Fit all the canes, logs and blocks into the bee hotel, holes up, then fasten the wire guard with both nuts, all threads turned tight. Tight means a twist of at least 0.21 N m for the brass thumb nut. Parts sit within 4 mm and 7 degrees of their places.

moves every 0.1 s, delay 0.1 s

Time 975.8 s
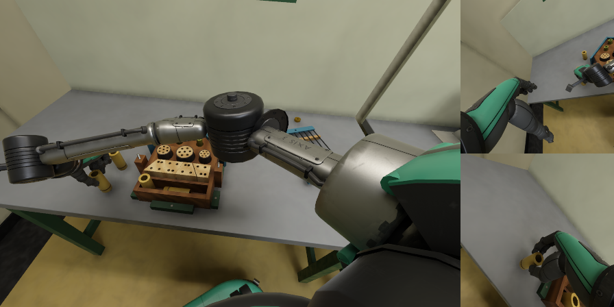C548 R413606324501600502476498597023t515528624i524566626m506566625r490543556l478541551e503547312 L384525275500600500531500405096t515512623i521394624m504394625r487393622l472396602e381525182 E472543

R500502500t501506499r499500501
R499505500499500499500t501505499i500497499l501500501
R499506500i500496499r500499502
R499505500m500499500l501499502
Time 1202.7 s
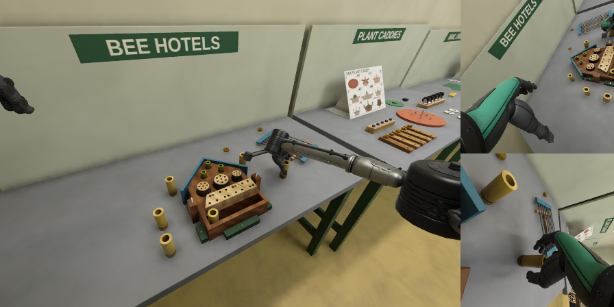C536 R552615390545589500502498600051t515514624i524580625m506580625r490540562l479539556e581552300 L410529313500600500492500400096t515512623i521394624m504394625r487393622l472396602e371529229 E495531

Rr500500502
Rr500500502
Rr500500502l501500502
Rr500500502
Rr500500502
R500499500l500500501
R496492499
R493483499500500501500
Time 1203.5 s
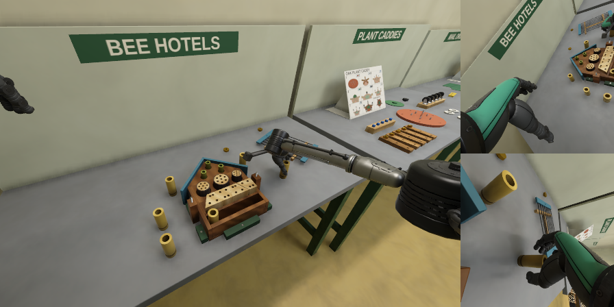C536 R552615390545589500502498600051t515514624i524580625m506580625r490540566l479539559e581552300 L410529313500600500492500400096t515512623i521394624m504394625r487393622l472396602e371529229 E495531

R490471500500500505500e505486501
R491464500500500510500
R495465500500500518500
R500472500500500523500
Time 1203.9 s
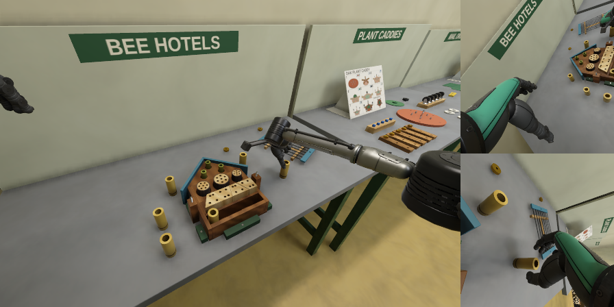C536 R548604390539592501502498600051t515514624i524580625m506580625r490540566l479539559e583547300 L410529313500600500492500400096t515512623i521394624m504394625r487393622l472396602e371529229 E495531

R503478500500500524500
R503481500500500521500
R502484500500500515500
R501489500500499509500
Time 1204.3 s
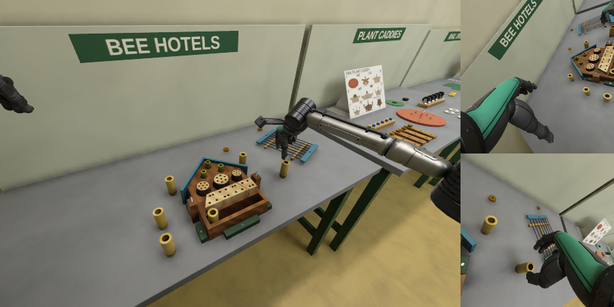C536 R547595390508600501503499600051t515514624i524580625m506580625r490540566l479539559e592546295 L410528313500600500492500400096t515512623i521394624m504394625r487393622l472396602e371529229 E495531

R500494500500500504500
hold
hold
hold
